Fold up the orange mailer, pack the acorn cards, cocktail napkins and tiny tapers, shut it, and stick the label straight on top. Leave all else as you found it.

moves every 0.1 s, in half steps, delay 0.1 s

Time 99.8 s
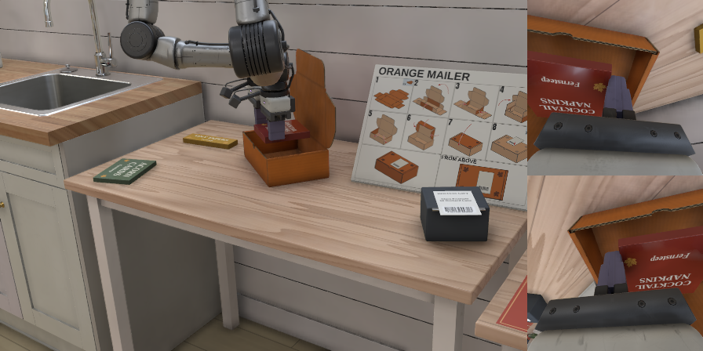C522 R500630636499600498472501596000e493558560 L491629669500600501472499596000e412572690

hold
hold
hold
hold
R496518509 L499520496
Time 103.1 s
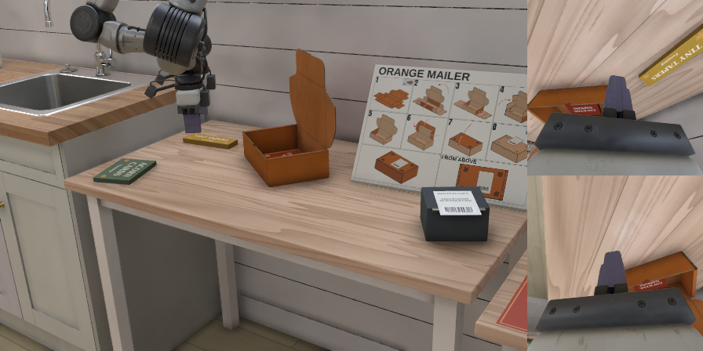C522 R442620634500600500503500600000e448546558 L443620677500600500503500600000e369558713

R394492502500516500500e432470516 L419492508500516500500
R394502502500516500500e437474521 L421504509500516500500
R394514502500516500500e444478527 L422516507500516500500
R399530501500514500500e452486535 L424532507500516500500
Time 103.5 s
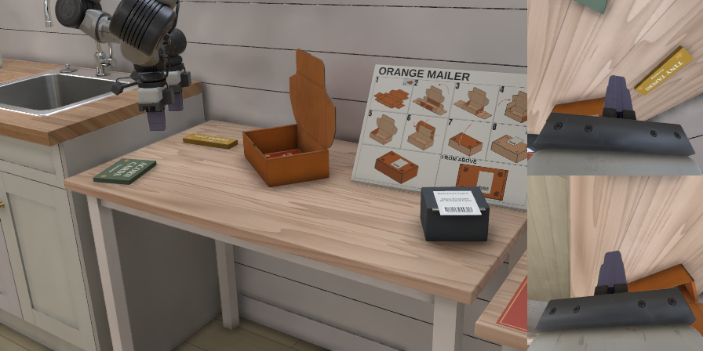C522 R422619634500600500514500599000e438542560 L429619679500600500513500599000e361552720

R405544501500514500500e458496543 L428544507500514500500
R413556503500514500500 L434556506500514500500
R417562504500514502500 L439562505500514500500
R421566503500512502500 L443566506500512500500
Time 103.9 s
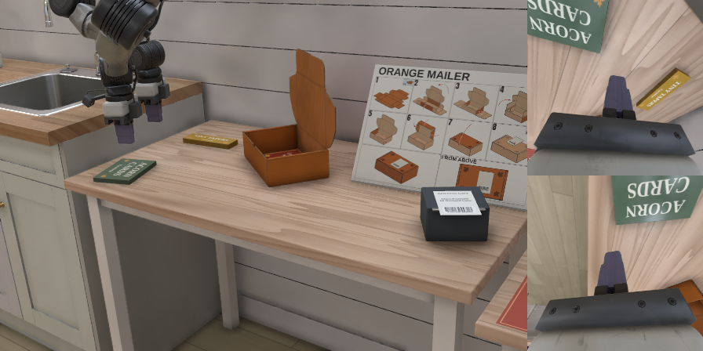C522 R400629635500600500525500597000e427541572 L412629680500600500526500597000e356546727

R429566503500510500500 L447566505500510500500
R452556500500506500500 L466556504500506500500
R478540498 L484540500
R496522499500502502500 L498522500500502500500
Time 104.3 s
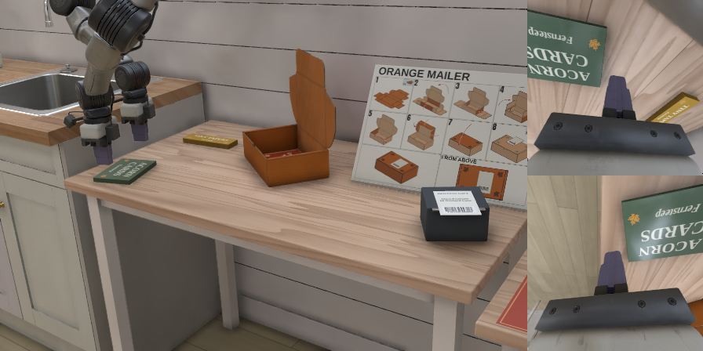C522 R388641635500600500531500595000e424544582 L403641681500600500531500595000e356546728

R500508500 L500508500
hold
hold
R502516500500498500500 L500514498500498502500
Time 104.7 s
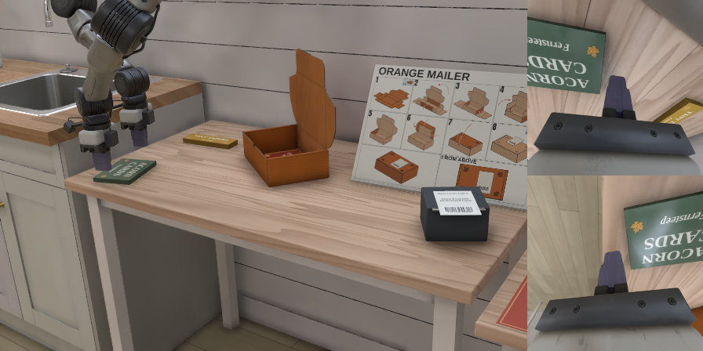C522 R387644635500600500532501595000e424545585 L402644681500600500532500595000e357547727

R504534501 L499532498
R505544503 L500544498
R503544505 L499546496
R502534509 L496532491
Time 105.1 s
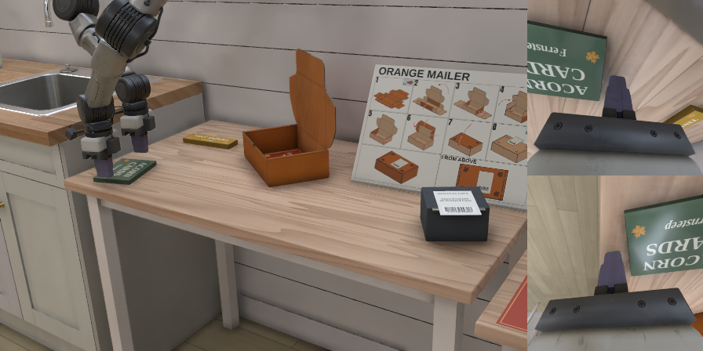C522 R388650636500600500531500595000e426548588 L402650681500600500531500595000e359549725

R503518513 L495516486
R503506513 L495506486
R505498514 L496498484
R504474509e501494482 L498476491
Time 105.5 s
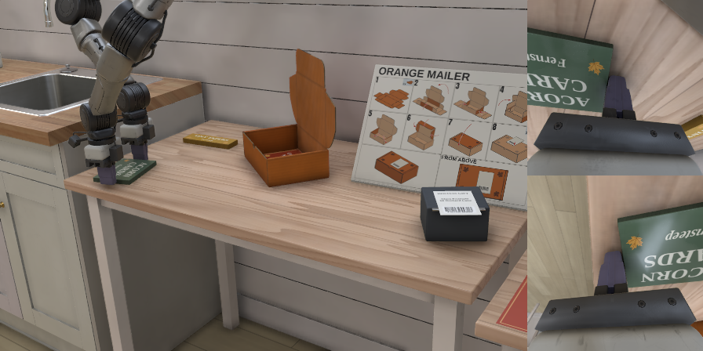C522 R388654638500600500531501595000e427551594 L401654678499600500531500595000e361552722

R502450509 L498450493
R500428506 L496428493e472470522
R505418505502498499500 L500418494e471468524
R525420506502496499500 L516420494498496500500e477474517
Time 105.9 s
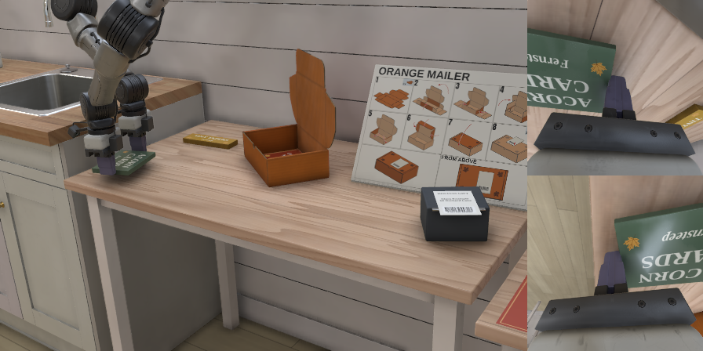C522 R388643638499600499531501595000e424546584 L401643678499600501531500595000e356546725

R547430504502494499500 L534430494498492500500e488486505
R578456501502490500500 L560454492498488500500e506508491
R599478500502486500500 L576478493498486500500
R611494501502484499500 L586494493498486500500
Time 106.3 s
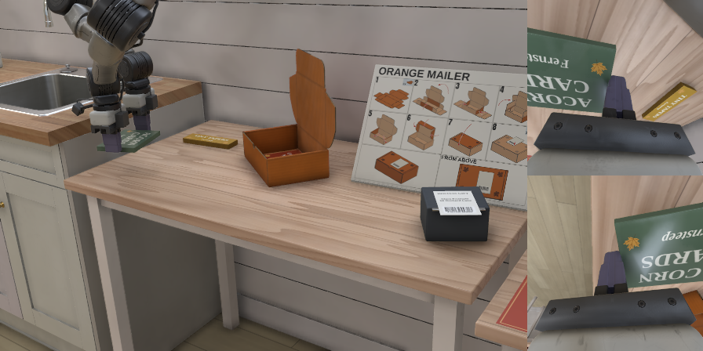C522 R397632638500600499527501596000e426542575 L408632678499600501527500596000e356545725

R609498503504484499500e557524463 L586496493498486500500
R609500503502484500500e562528468 L584498493498484500500
R611498503502484500500e563528473 L586498493498484500500
R611498503502486499500e564526475 L586498493498484500500
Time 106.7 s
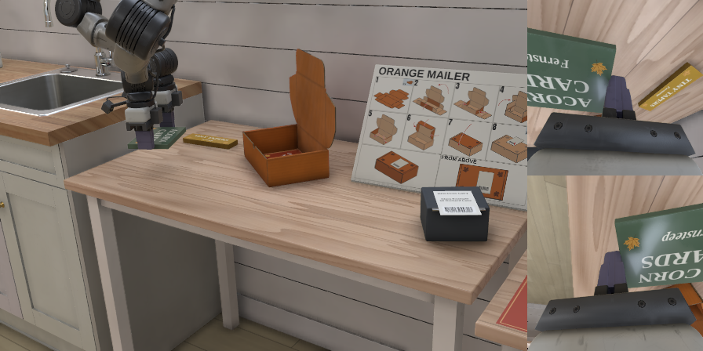C522 R419631637500600499516501599000e437547567 L426631678500600501516499599000e363553719

R609498501502486499500 L585498491498484500500
R609498503502484500500 L585498491498484500500
R611498503502484500500 L587498491498484500500
R610498505502484499500e578524487 L587498491498484500500
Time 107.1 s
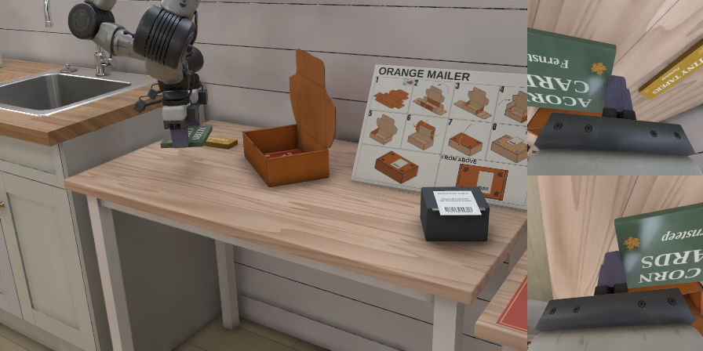C522 R441631636500600499505501600000e450551562 L443631677500600501505499600000e373561712

R609498503502484499500 L587498491498486501500
R609498503502484500500 L587498489498486501500
R608498505502484500500 L587498491498484500500
R608498505502484499500 L587498489498484500500
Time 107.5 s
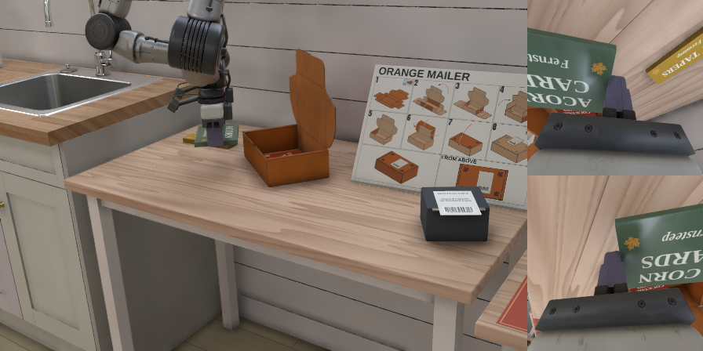C522 R466631635500600499493501600000e470556559 L463631677500600501493499600000e390569703

R608498505502484499500e583510496 L585498489498484500500
R608498505502486500500e587508497 L587498489496484499500
R608498505502486500500 L587498489496486499500
R606498506502484500500 L587498489498486500500
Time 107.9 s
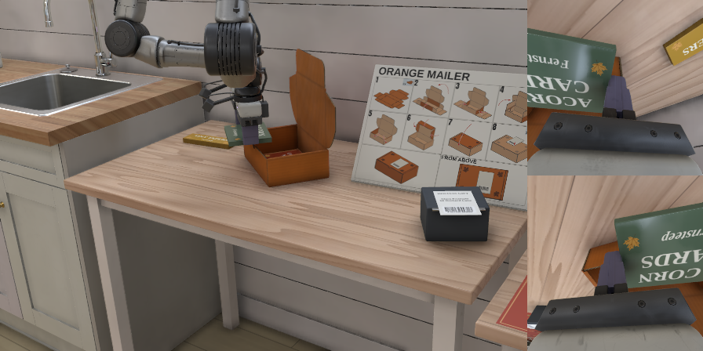C522 R489631635500600499482501598000e487558559 L481631676500600501482499598000e405573697

R600498505502484499500 L582498488498486500500
R581498506502488499500 L567496488498488500500
R554498506502492500500 L548496491498492500500
R525498506 L524498494498496501500
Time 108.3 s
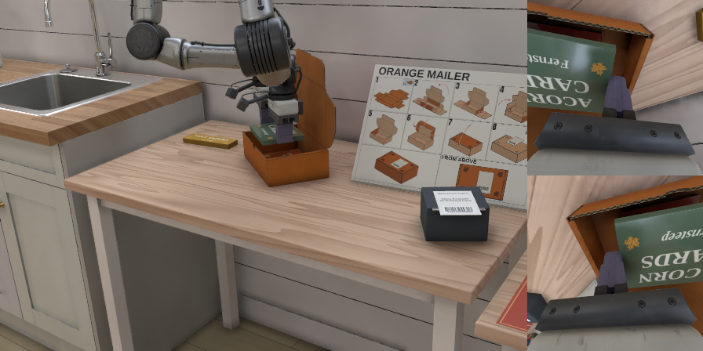C522 R507631635500600499473501596000e499557559 L496631675500600501473499596000e418573693

hold
L502498492
hold
hold
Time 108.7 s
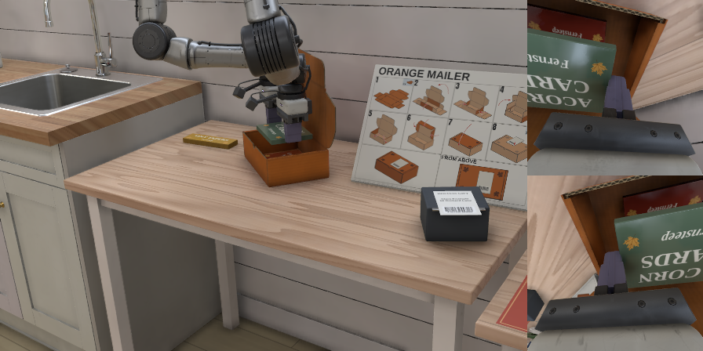C522 R510631635500600499472501596000e499557560 L498631675499600501472499596000e419573693

R499526506 L502524492
R499552506 L500550492
R497568505 L500568494
R497568505 L501568494
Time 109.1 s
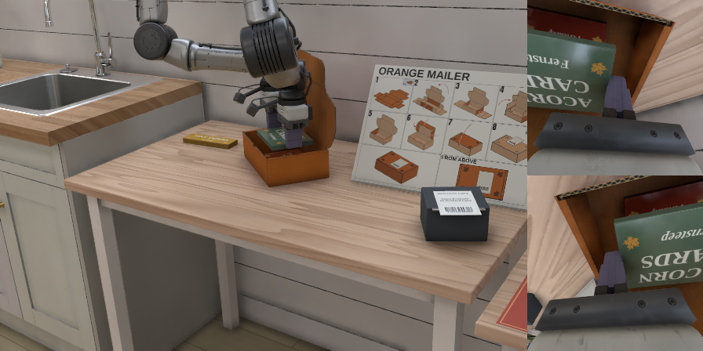C522 R510637635500600498472501596000e499559561 L498637675499600501472499596000e420573693

R499556506 L501556494
R499538506e500510516 L501538496
R500520502 L500520500
R501506496 L499506504
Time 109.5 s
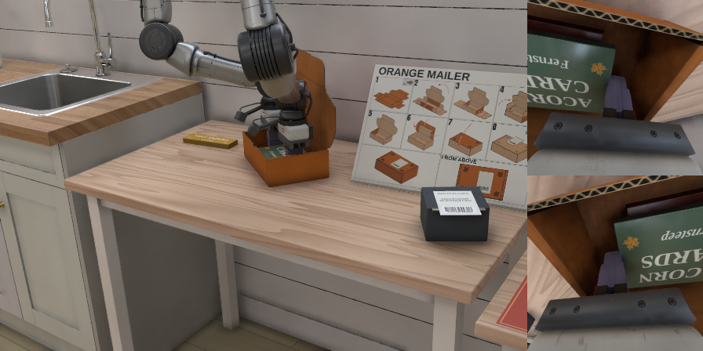C522 R510648635500600499472501596000e497562566 L498648675499600501472499596000e424574694

R502498492 L499500506e497502514
R503492488 L498494510
R502468492 L498470508
R501442496500498500522 L499446504500500500540
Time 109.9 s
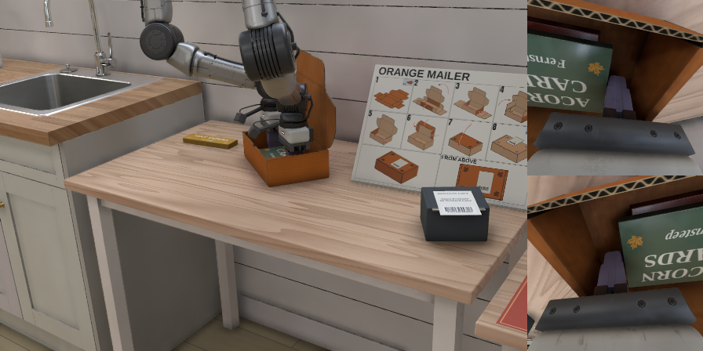C522 R510648634500600500472500596000e498560563 L497648677499600500472500596000e422574696

R499418496 L498420501500500500540
R503408495500494500500 L490412508500504498540
R505422487500482500500 L464438528501516496540
R507448479500470500500 L436474550501530494540
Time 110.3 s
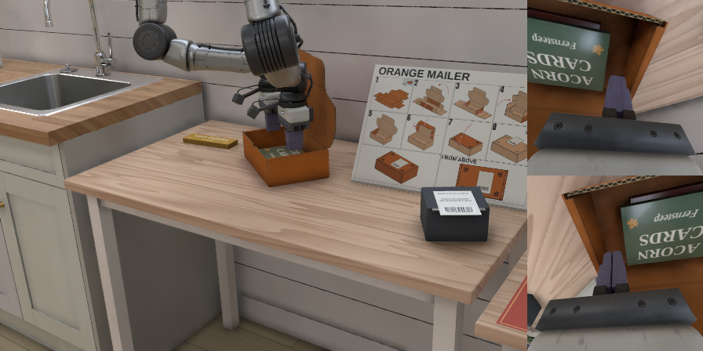C522 R511631633500600500468500595009e502554556 L496632678501600500474500596000e415574697

R510464476500464500500 L418494562501536494540
R513470474500462500500 L418498564502538492540
R513470472500462500500 L420498564500538492540
R511470472500464502500 L420498564500536494540
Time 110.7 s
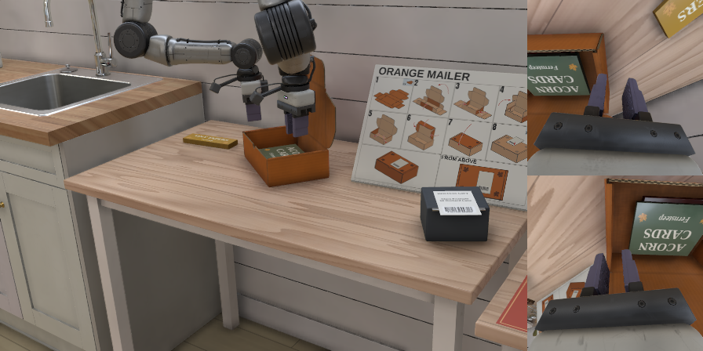C522 R513624628500600500448500585022e508549552 L482630689505600500496500600031e401573709

R511470474500464502500e547456477 L420502562500536494536
R513470474500464500500e545456478 L421508558498536493500
R513470472500464500500 L424520555498536493500
R511472474500464500500 L423530551498536493500
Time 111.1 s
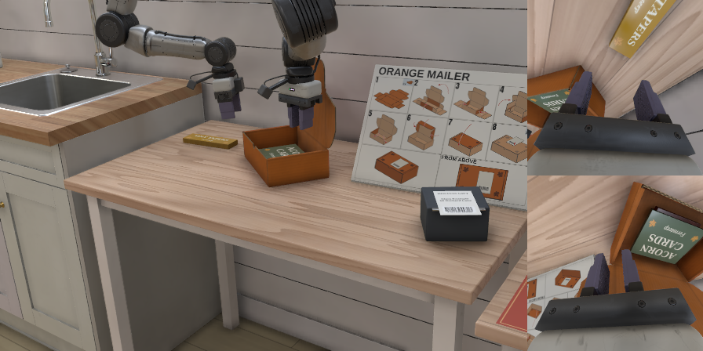C522 R515617622500600500427500568022e517540547 L465630701510599497522500597067e385566728

R513470474502462500500 L427540543498536493500
R513470474500462502500 L435546537498532493500
R513470472500464502500 L455546524497522495500
R513470474500464500500 L477540511499512498500
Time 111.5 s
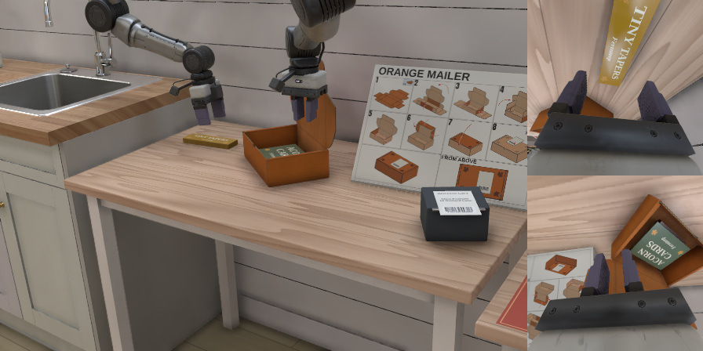C522 R517611617499600500411499546022e524531543 L450638711514599493546500589076e376557743

R517472475500464500500 L495522503
R519474482500464500500 L500508500
R525478492500464500500
R531482502500464500500 L500500500
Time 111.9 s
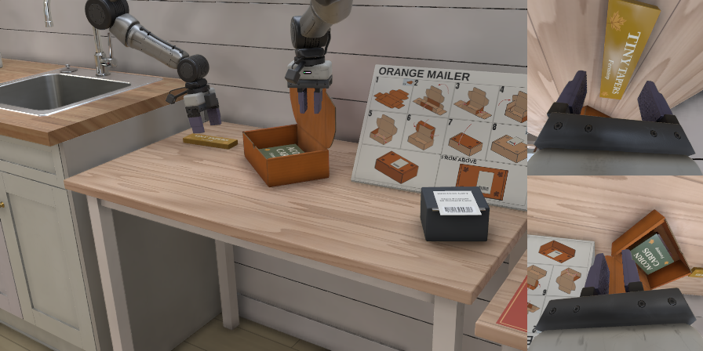C522 R521605612499600500402499522022e530521540 L447643712515598491551500586076e376556745

R537486509500464500500
R540488514500464500500
R541490517500462502500
R541490517500464502500
